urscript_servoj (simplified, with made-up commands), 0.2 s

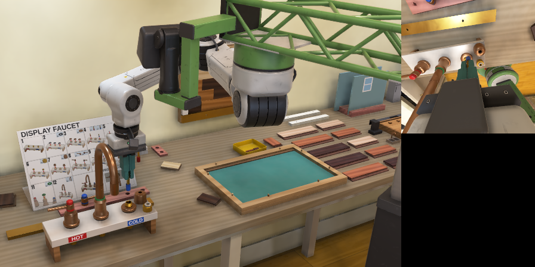R joints 35 95 -101 119 -92 78 -79, 663 138 969, 0 0 -100, -30 -95 0, 5. Torso joints 440. Base. Camera -320 948 1670, 60 -68 -41, -74 -67 3
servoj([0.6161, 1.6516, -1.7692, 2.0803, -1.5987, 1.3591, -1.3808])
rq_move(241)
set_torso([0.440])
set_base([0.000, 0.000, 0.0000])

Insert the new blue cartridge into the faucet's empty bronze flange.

servoj([0.5695, 1.6364, -1.7843, 2.1106, -1.6226, 1.3530, -1.3008])
rq_move(255)
